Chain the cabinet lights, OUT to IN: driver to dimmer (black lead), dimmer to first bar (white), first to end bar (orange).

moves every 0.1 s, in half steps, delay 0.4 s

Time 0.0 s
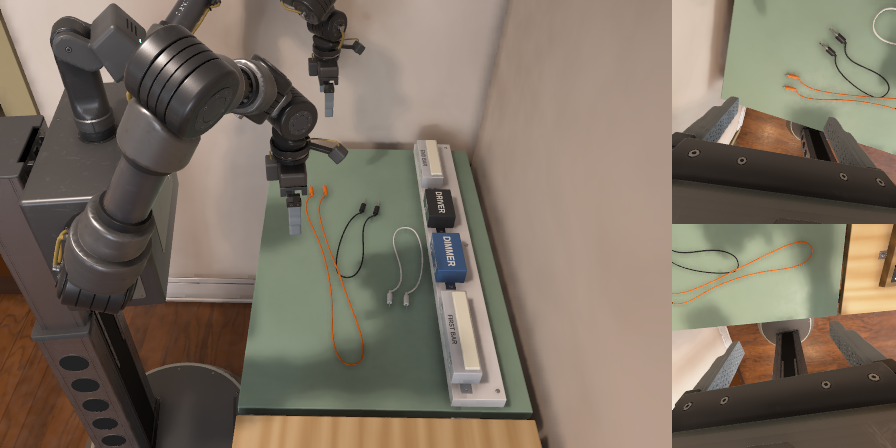C543 R487684456500600500513500401110e461584401 L500704582500600500513500401109e442617596

hold
R500496500 L500496500
R500488500e500488500 L500488500e500488500
R500476500e500474500 L500474500e500474500
R499462498e502462499 L500462500e500462500
R499452498e499456498 L499452498e500454500
R499442498e494450497 L499442498e498448496
R500446500e495452498 L499446498e499450498
R498452501e498454501 L500452500e500454500
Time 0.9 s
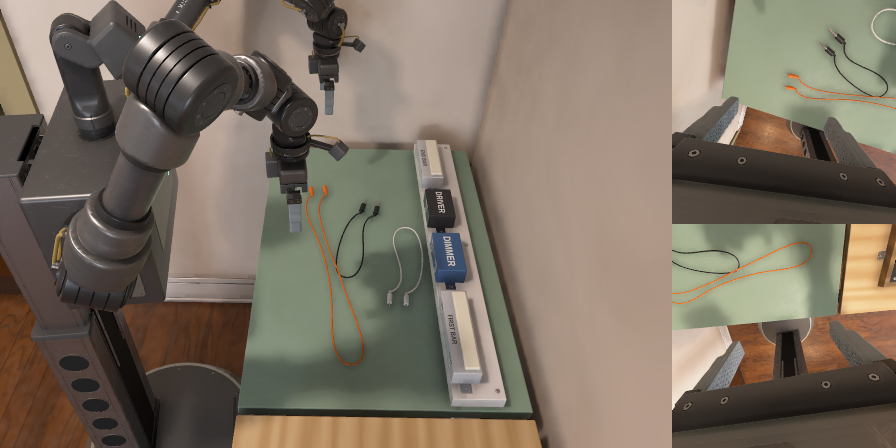C543 R487682456500600500513500401110e461582400 L500702583500600500513500401109e442615596

R500456500e503456501 L500456500e500456500
R500456500e500454500 L500454500e500454500
R500454500e500454500 L500454500e500454500
R500454500e500454500 L500454500e500454500
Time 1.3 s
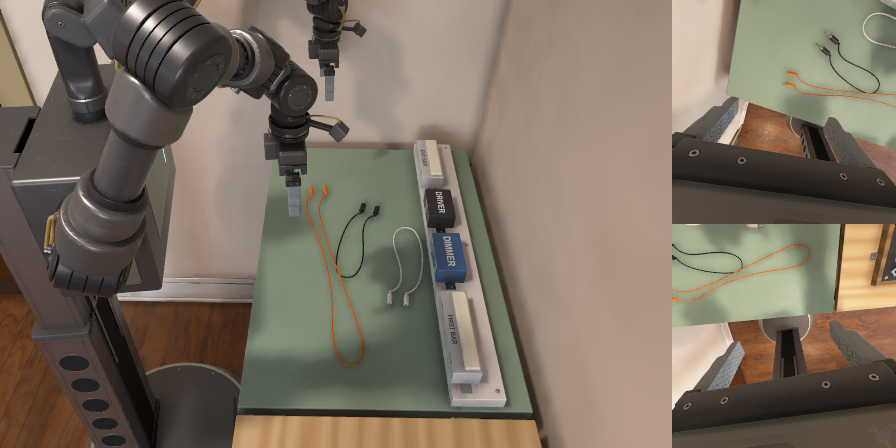C543 R487671456500600500513500401110e460573400 L500691582500600500513500401109e441605596

R500456500e503456501 L499456498e500456500
R499458498e500456500 L497458499e500456500
R500456500e500456500 L500458500e500456500
R500456500e500456500 L501456502e500456500
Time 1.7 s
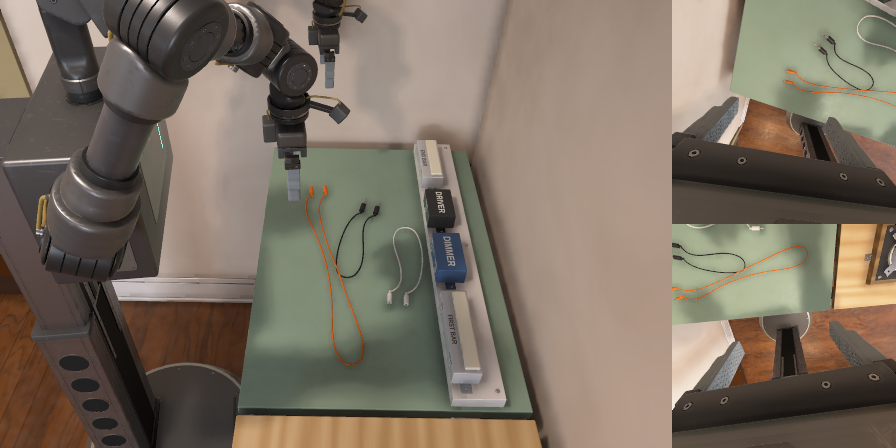C543 R487662456500600500513500401110e460564400 L500682582500600500513500401109e441596596

R500456500e500456500 L500454500e500456500
R499456498e500456500 L499456498e500456500
R499456498e500456500 L499456498e501456502
R500458500e503456501 L500458500e501456502
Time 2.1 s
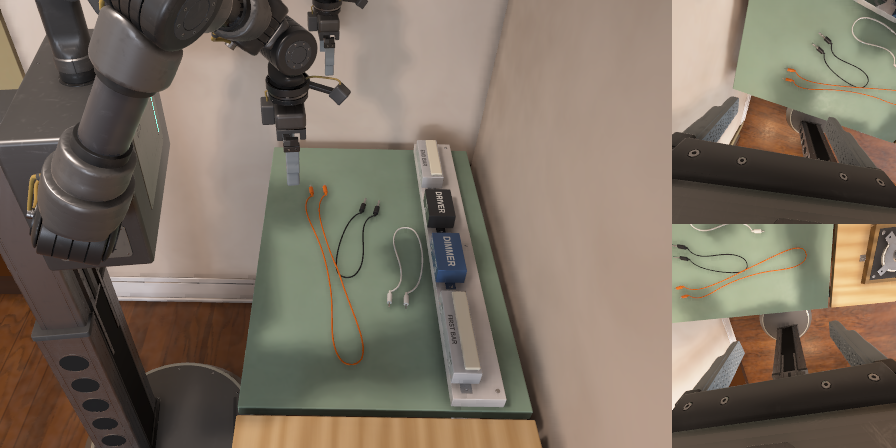C543 R487654456500600500513500401110e460555400 L500674582500600500513500401109e441588596

R500464500e506458503 L500462500e502460504
R500472500e506464503 L500472500e502466504
Re504478503 L500486500
hold
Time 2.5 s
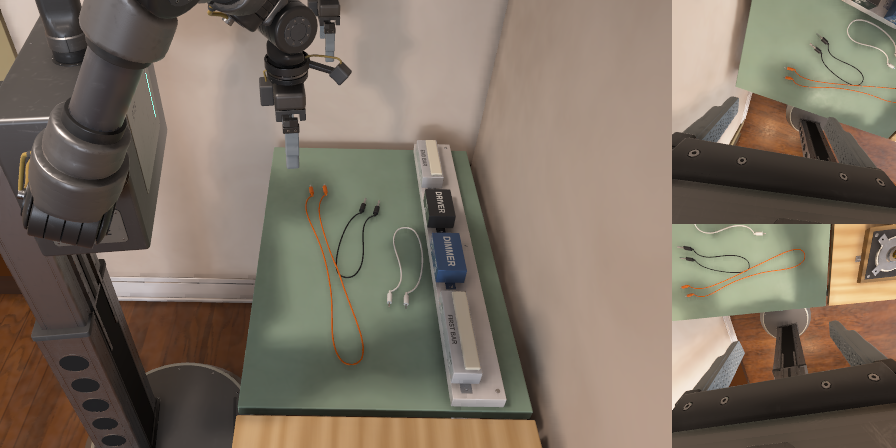C543 R487645456500600500513500401110e460546400 L500665582500600500513500401109e441579596

hold
hold
hold
hold
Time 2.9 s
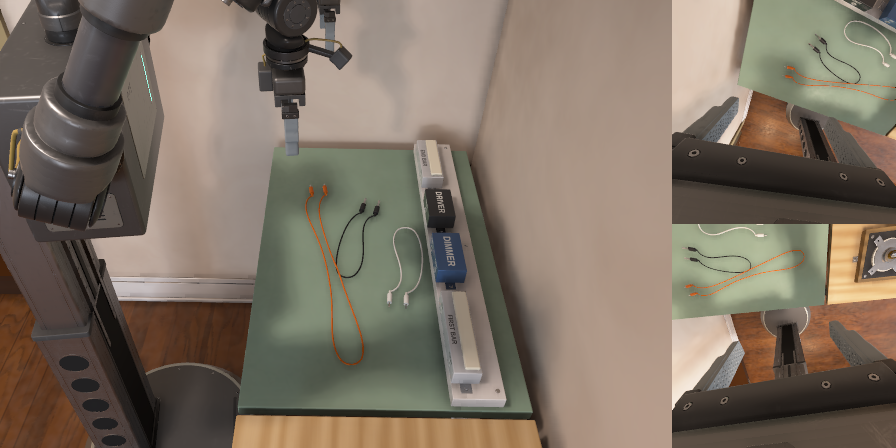C543 R487639456500600500513500401110e461539401 L500659582500600500513500401109e442572596

B499500496
R500498500 B498500488
B497500476
L500498496 B495500464
R499500494 B493500453
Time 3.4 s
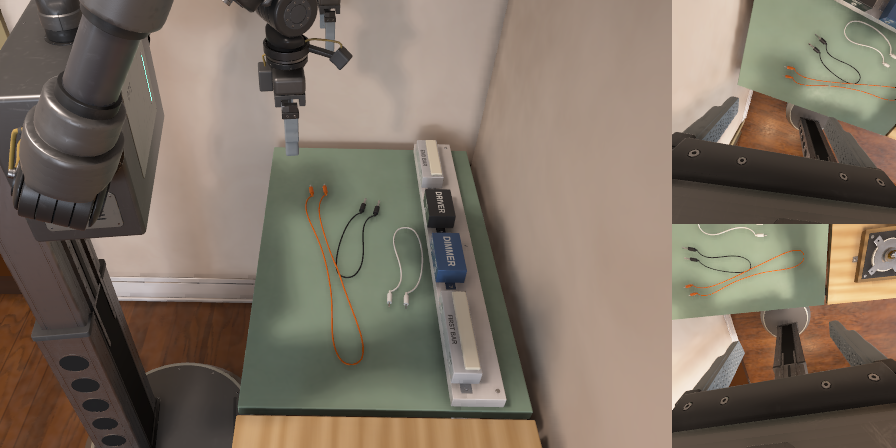C543 R487639456500600500513500401110e461539401 L500659582500600500513500401109e442572596

L501496493 B492500444
B491501437
R498498496 L501498497 B490501431
B489501426
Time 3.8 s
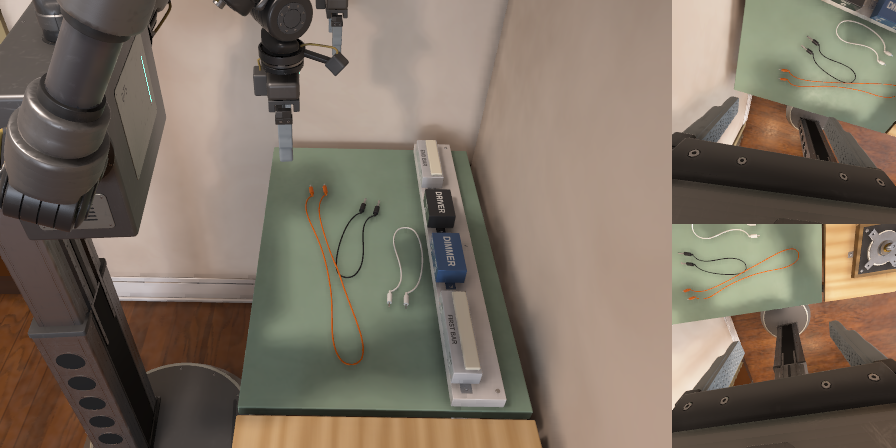C543 R485639450500600500506500400110e456539396 L506659576500600500506500400109e449572593

B489501424
B488501422
B488501421
B489501423
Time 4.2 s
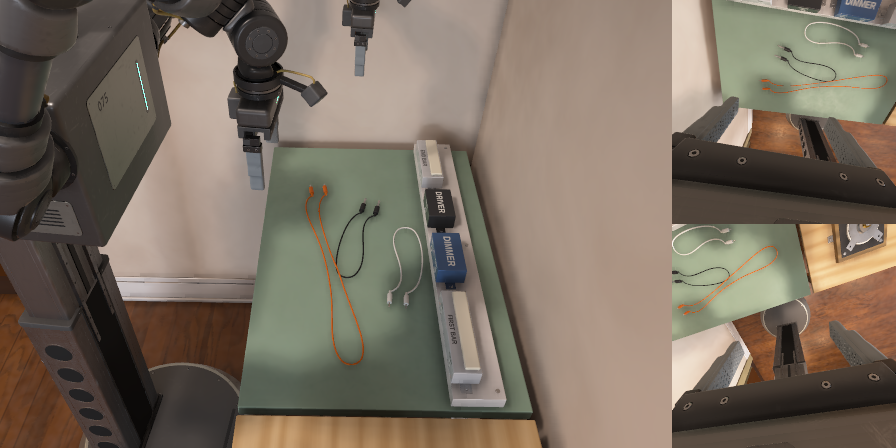C543 R477639431500600500487500401110e438539385 L522659551500600500488500401109e469572579

B490501428
B490501434
B491501440
B492501448
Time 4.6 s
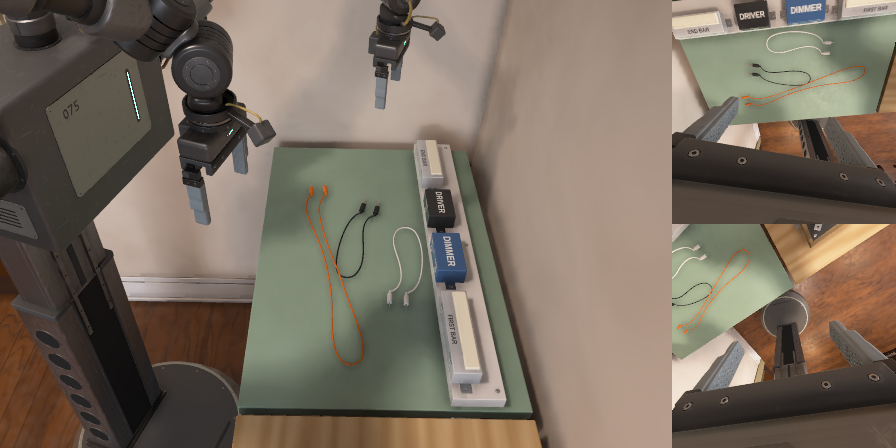C543 R465639414500600500468500405110e414539375 L533659522500600500468500405109e489572557

B494500458
R502500504 L499500503 B495500468
B497500479
L502500504 B499500490
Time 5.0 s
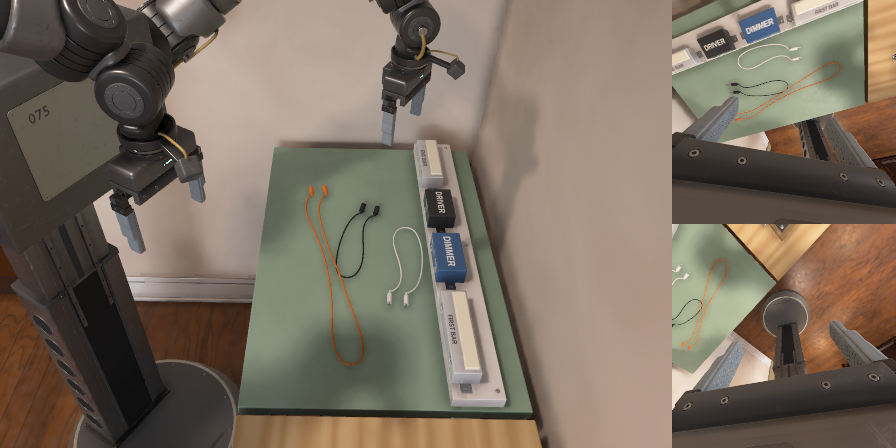C543 R446639398500600500446500416110e391539372 L538659486500600500446500416109e502572535

L503500505
hold
hold
hold
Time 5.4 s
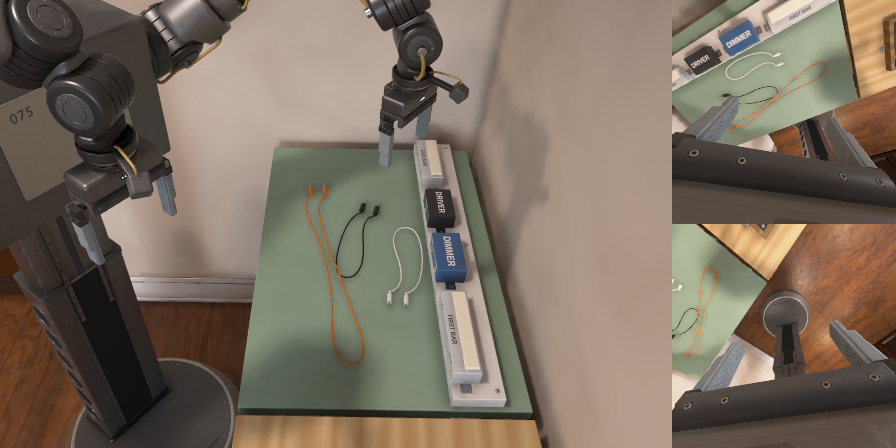C543 R437639393500600500438500422110e380539372 L537659471500600500438500422109e507572523

hold
hold
L500500500
L503502505500498500500
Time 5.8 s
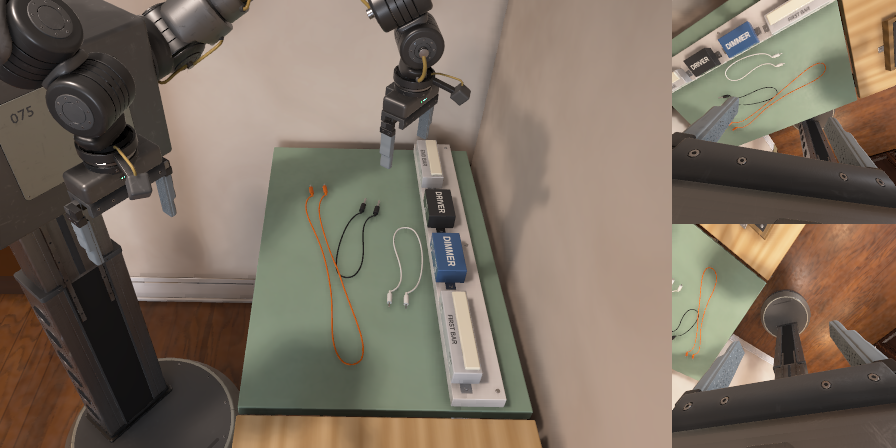C543 R438639393500600500438500422110e380539372 L538659471500600500438500422109e507572523

L507504510498494501500
L511506517496492500500
L514510522494488501500
L515514528493486499500
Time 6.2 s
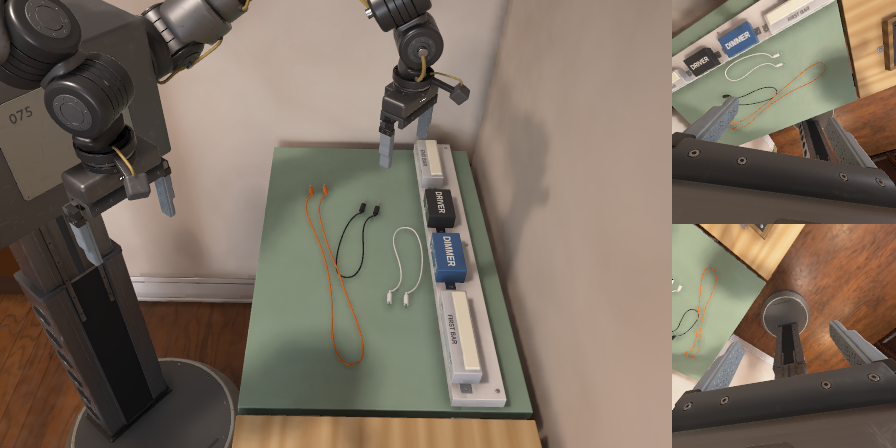C543 R437639392500600500438500422110e380539372 L538659471500600500438500422109e507572523

L519516535491482500500
L522522542491480500500
L523526549490476503500
L524532553490474503500e501548563
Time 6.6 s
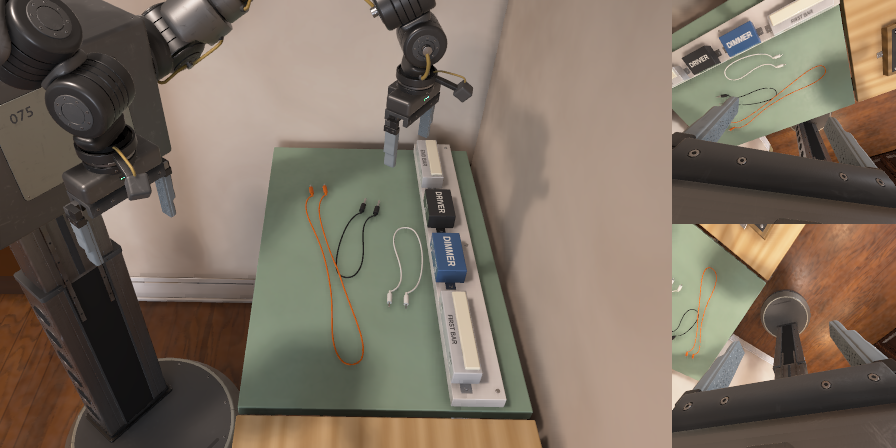C543 R437639392500600500438500422110e380539372 L540660474500600498442498419109e507574526

L523538560488470502500
L521546566488468502500
L519552569487466505500
L514560574488464507500
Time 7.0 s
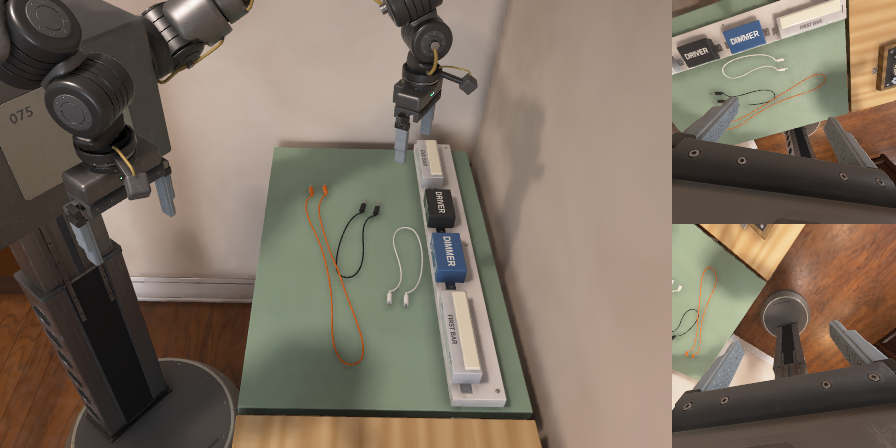C543 R437639392500600500438500422110e380539372 L544664482500600491453492412109e507580536

L509570577488460507500
L501580579487458509500
L492588579487458509500
L483598579488456511500
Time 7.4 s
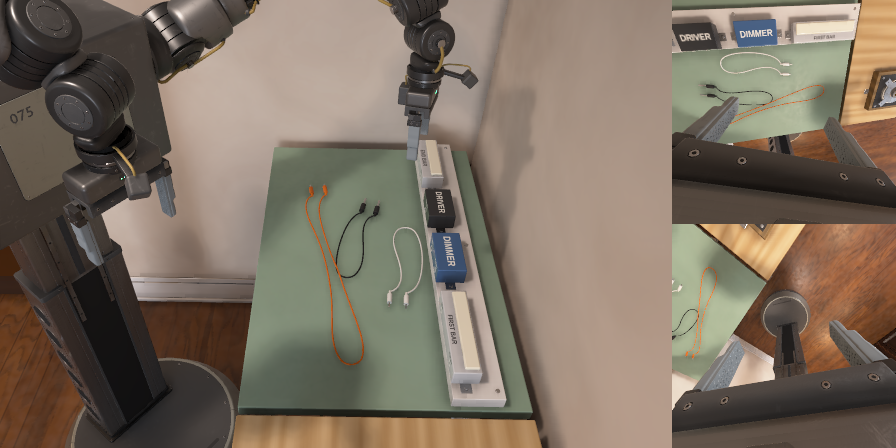C543 R437639393500600500438500422110e380539372 L548673494500599483473484405109e506591550

L472608576487454514500
L460616569488454515500
L447624562489454517500
L437628552488454520500
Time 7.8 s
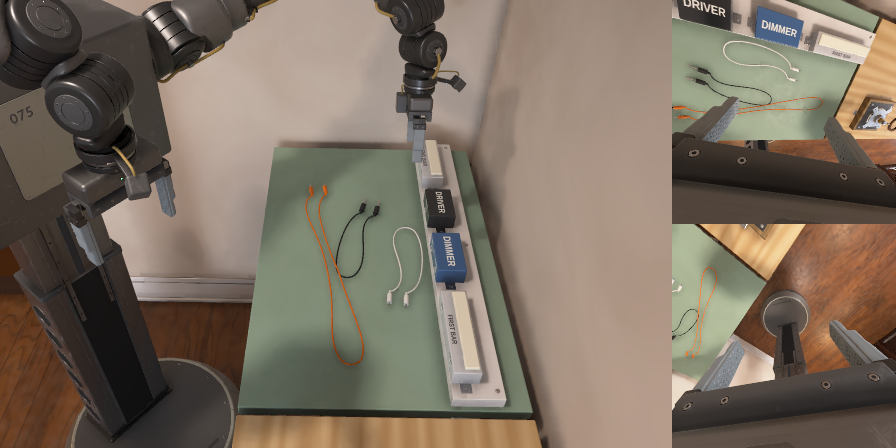C543 R437639392500600500438500422110e380539372 L549688510501597474502474403109e501608565

L425634542489456522500
L419636527491458521500e419618522
L425632512490464512500e415622511
L450624495490472498500e410626496
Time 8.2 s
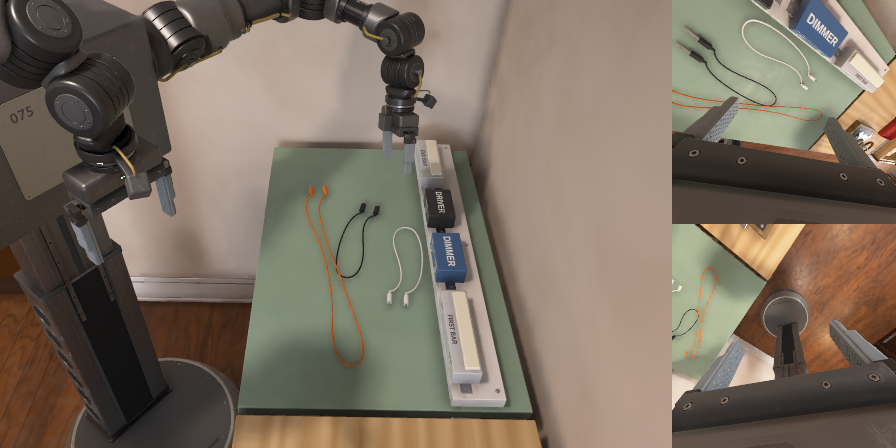C543 R437639393500600500438500422110e380539372 L541711524500594466534468412109e490632578

L491612482494484476500e410626480
L544592477506494452500e421622462
L586564484519502438500e434612449
L608532499532506436500e453594441
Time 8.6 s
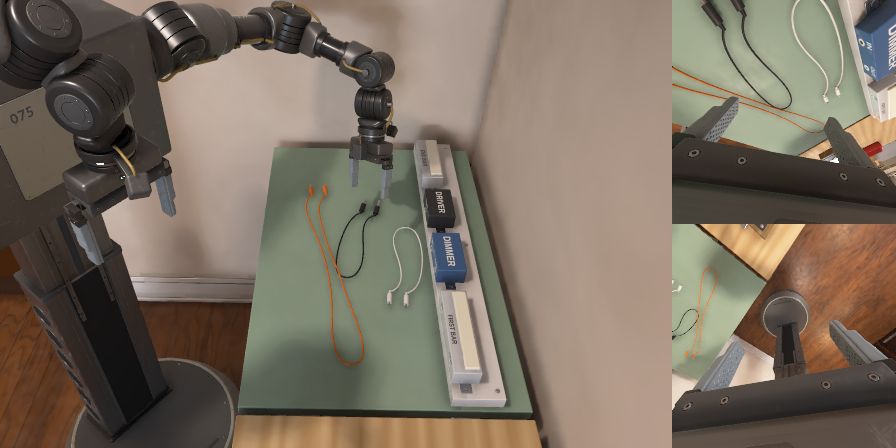C543 R437639393500600500438500422110e380540372 L526738530499591458562467428109e474656582

L609512515542506442500e466580439
L599500529547502452500e474570439
L584490539548498463500e480564436
L566488549550492476500e483558434
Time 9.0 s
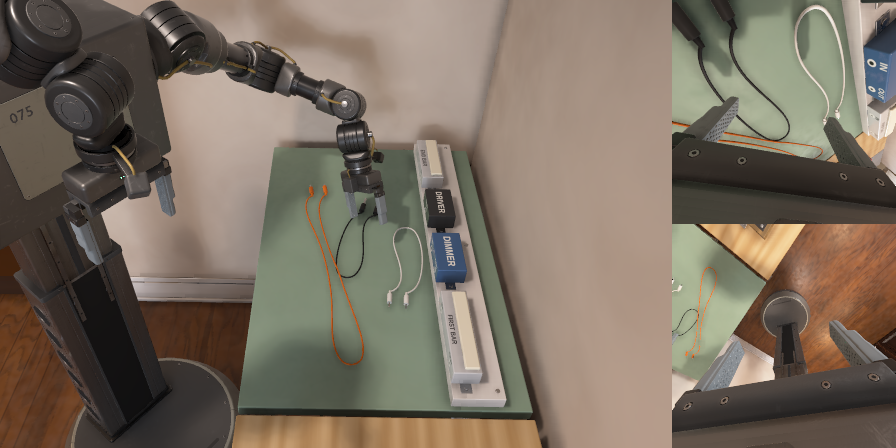C543 R437639393500600500438500422110e380539372 L529755526521589459558455432109e459679575

L549488558550486487500e489552431
L529488564545478499500e492548429
L509488568537470510500e497542429
L488488567527462517500e500534436
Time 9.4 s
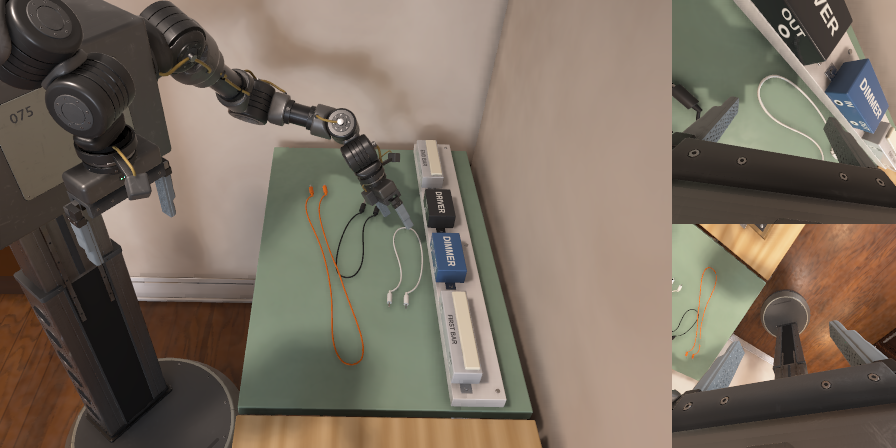C543 R437639392500600500438500422110e380539372 L551758531552584485539461417109e454694563

L473488560515456519500e504524448
L464488551506454520500e505516459
L460488539498454517500e508510469
L458490531494454514500e510506477
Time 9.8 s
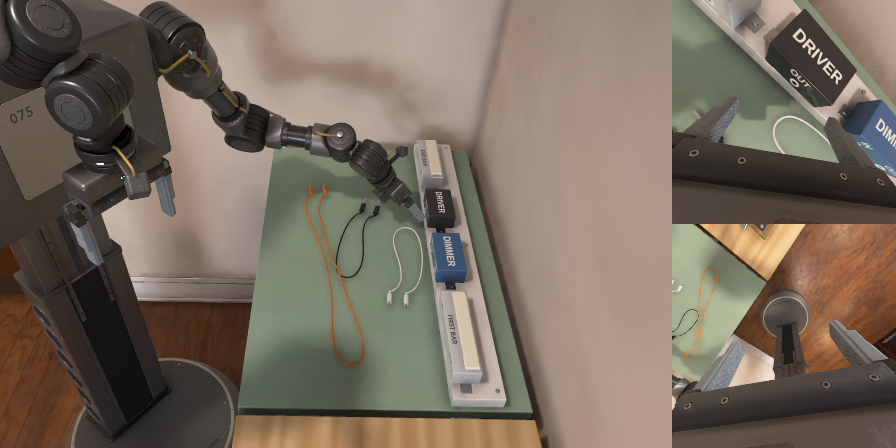C543 R437639392500600500438500422110e380539372 L556757542553583517550485415109e453704549

L460492523490456512500e509504482
L463492515489460510500e509502486
L466492509489464508500
L467494502487468509500
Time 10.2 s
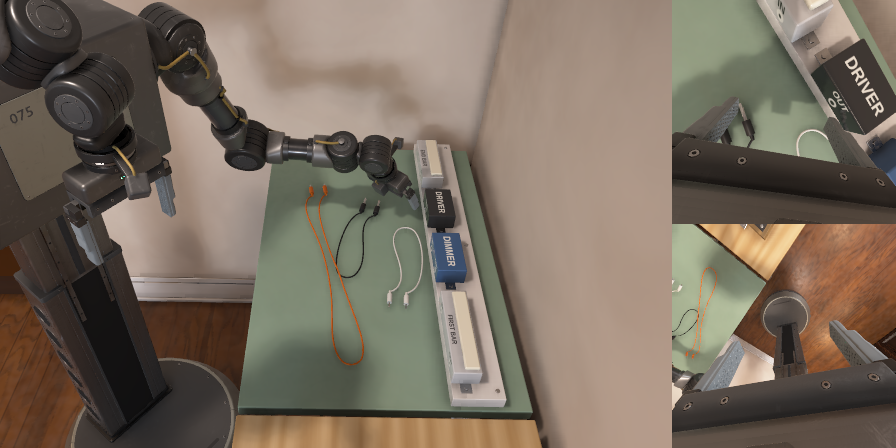C543 R437639392500600500438500422110e380539372 L549756552533588533574498432109e453708539

L472496499488472507500
L478498496489478506500
L481498494491482505500
L486498494493486504500
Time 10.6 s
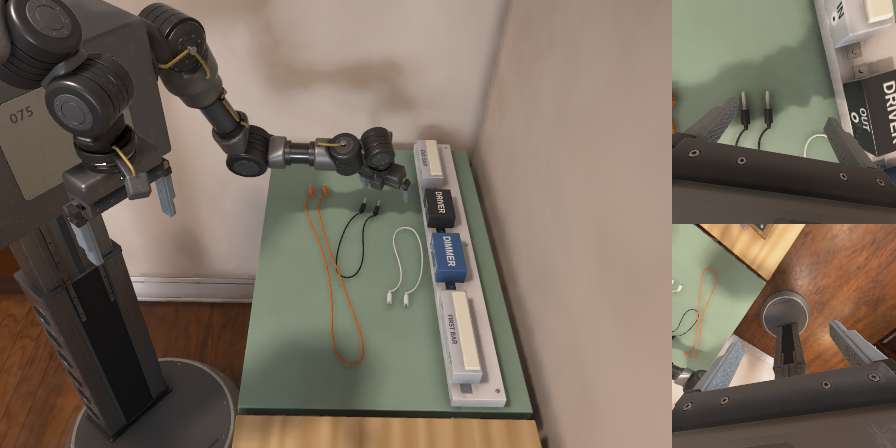C543 R437639392500600500438500422110e380539372 L541755554517593533589499455109e455709535

L491498496494490501500
hold
Le506496503
hold
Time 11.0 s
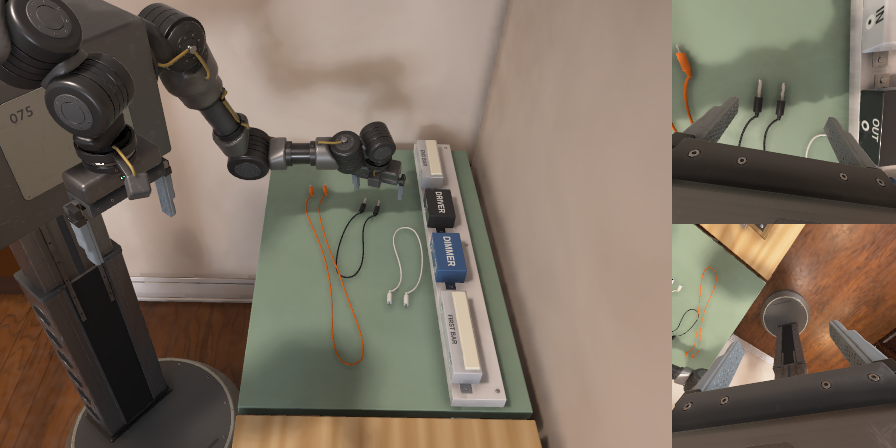C543 R437639393500600500438500422110e380539372 L536755553508596527596500470109e455710533

hold
hold
L500510500501500502460
L500522500501500502460
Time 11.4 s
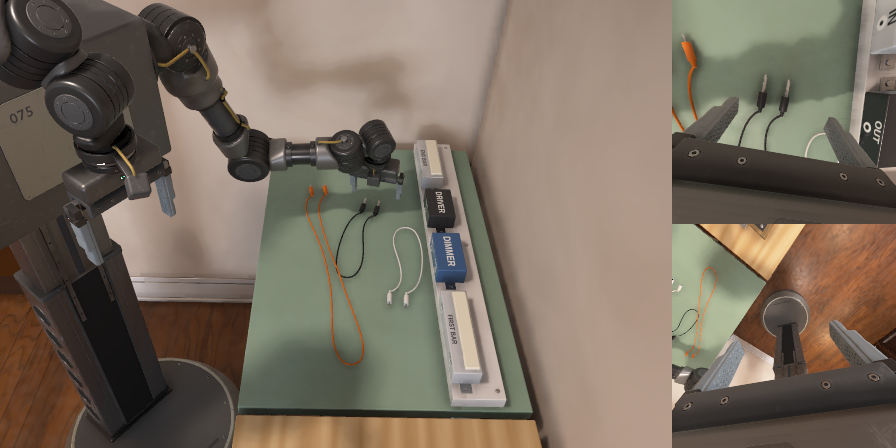C543 R437639393500600500438500422110e380539372 L535755553507597525597500475109e455710533

L502530499500498500460
L502528499500498500460
L502528499500498500460
L502528499500500500460
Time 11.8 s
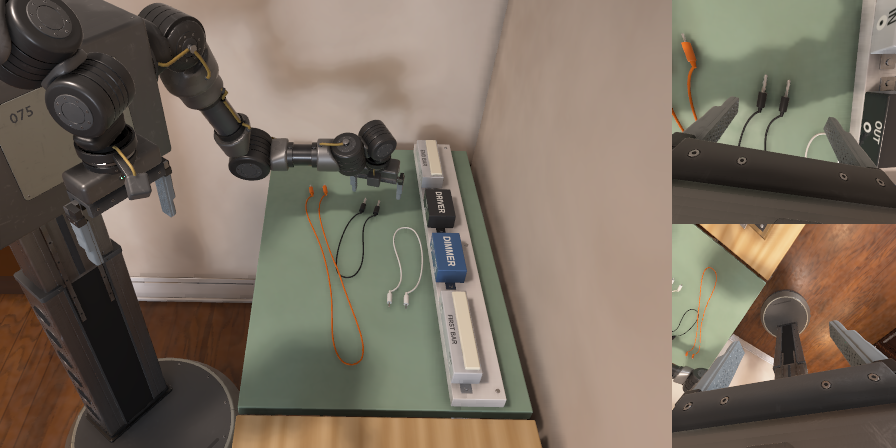C543 R437639393500600500438500422110e380539372 L535755553507597525597500475109e456709533

L502528499500500500470
L502528499
L502528499
L500528500500498500500
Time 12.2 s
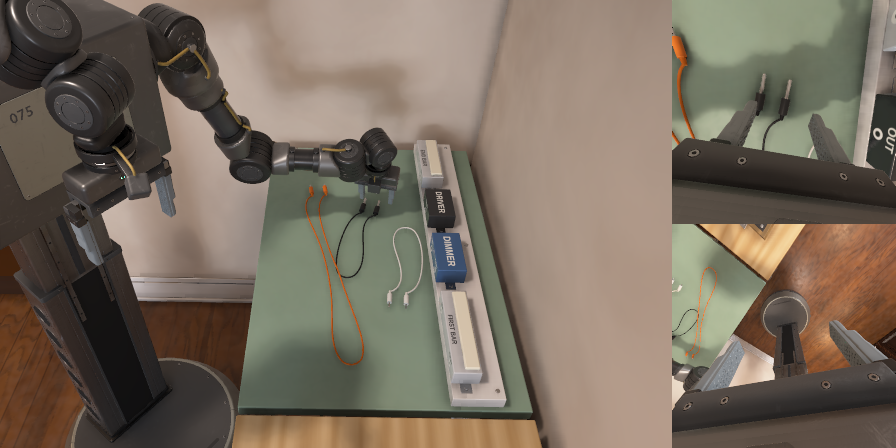C543 R437639392500600500438500422110e380539372 L536761553506597525597500476060e457710530

L500528500
L500526500
L500518500
hold
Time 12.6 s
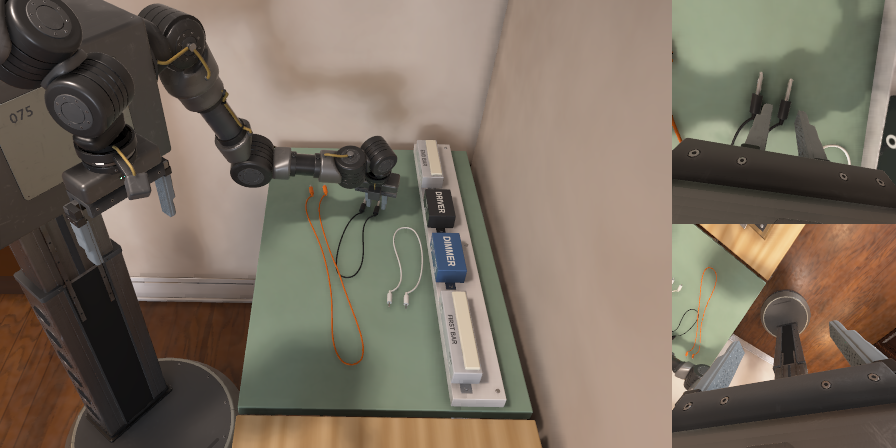C543 R437639393500600500438500422110e380539372 L536767553506597525597501476030e458710527

hold
hold
L500500500500500500470
hold
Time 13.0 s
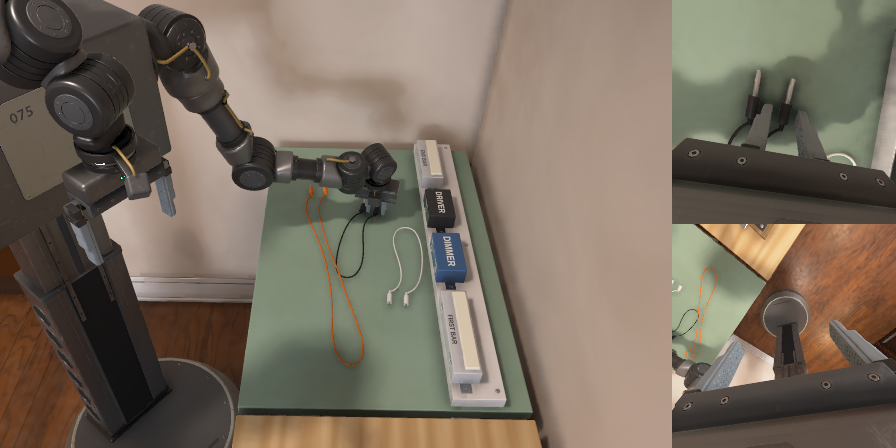C543 R437639393500600500438500422110e380539372 L536772553505597525597501477030e459711525

hold
hold
hold
hold
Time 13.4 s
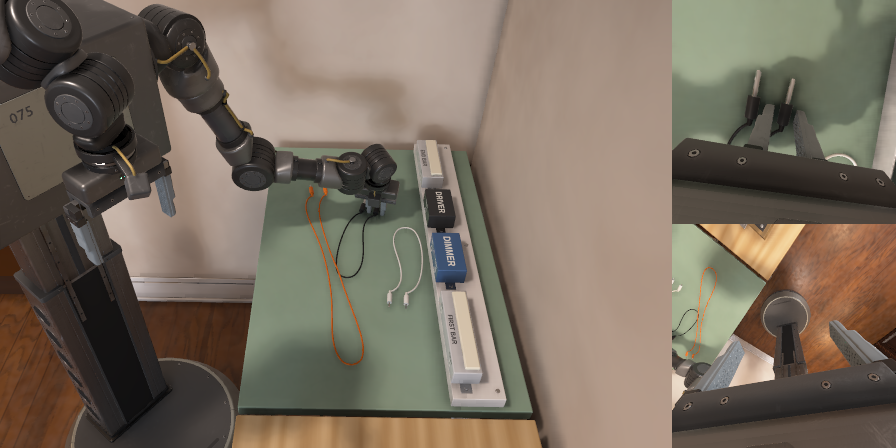C543 R437639393500600500438500422110e380539372 L536772553505597525597501477019e459711525

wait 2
L497472495500506500500
L497448490500514500500
L501438488500534500500
L502450487500552500500
L508458485500562500500
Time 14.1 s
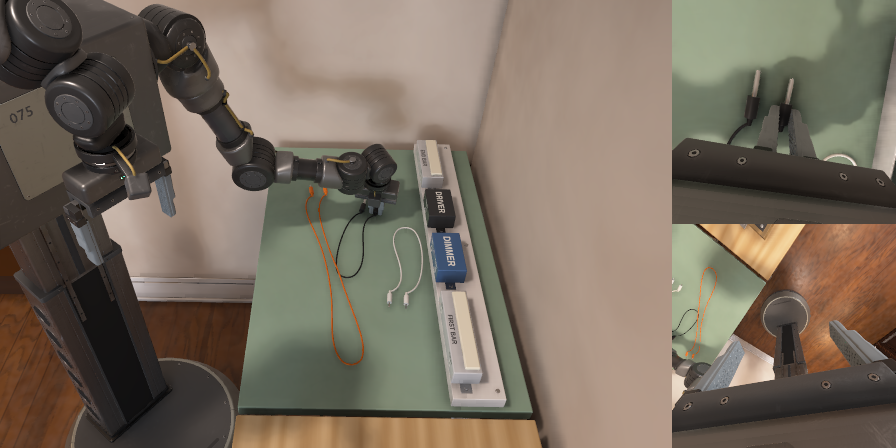C543 R437639393500600500438500422110e380539372 L536772553505597525597501476013e459711525

L513464482500564500500
L524474476500564500500
L528486472500564500500
L534498471500564500500
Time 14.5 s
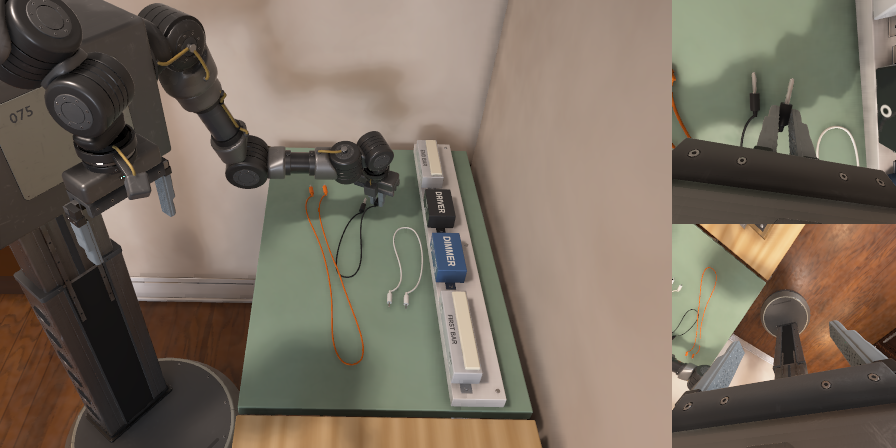C543 R437639393500600500438500422110e380539372 L536761550512597523588501452013e454711528

L535508472500564500500
L535514477498562501500
L534518482498560501500
L530518489500554500500
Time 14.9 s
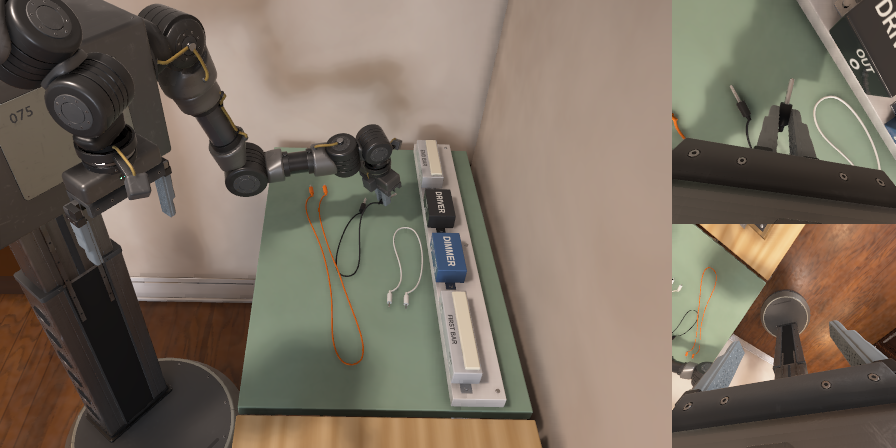C543 R437639392500600500438500422110e380539372 L541756546521597516559501419013e454713522

L528518492500546500500
L529514496500532500500
L533510498499520498500
L523506501
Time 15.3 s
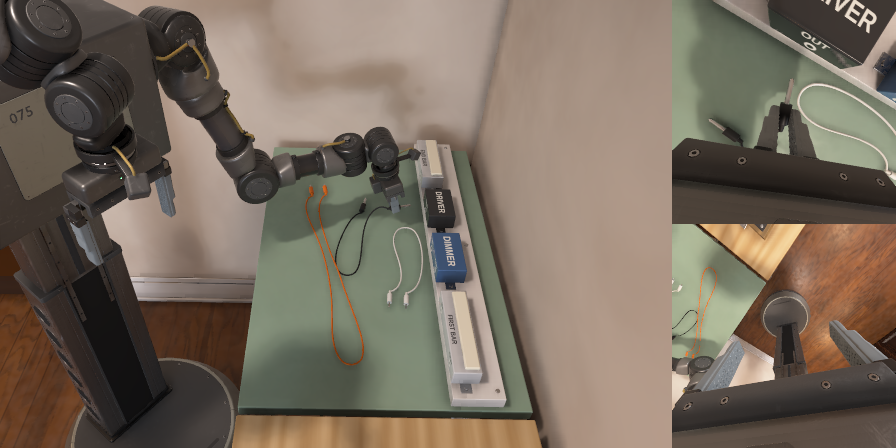C543 R437639392500600500438500422110e380539372 L548759542524597505520500402013e460712515

L509502500500502500500
hold
hold
hold
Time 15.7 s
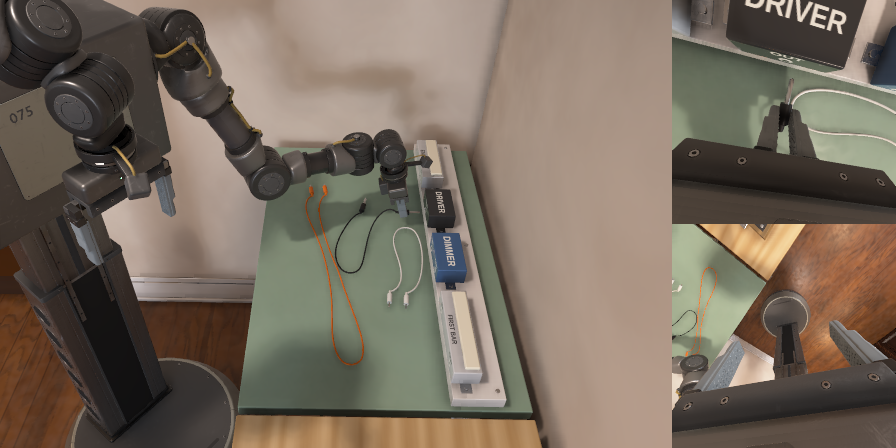C543 R437639393500600500438500422110e380539372 L554762541525597500500500400013e466709515

L498500505
L501500511
L504500516
L506498515
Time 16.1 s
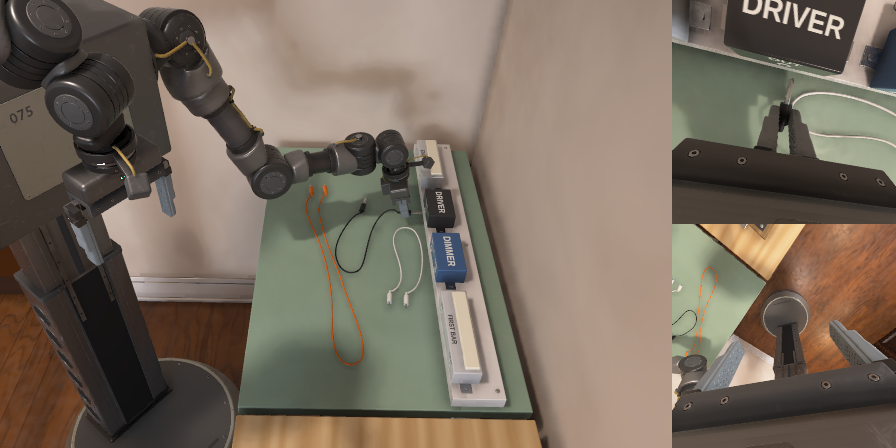C543 R437639392500600500438500422110e380539372 L555762541525597500500500400013e467709516

L506498511
L506498506
L510498502
L516498501
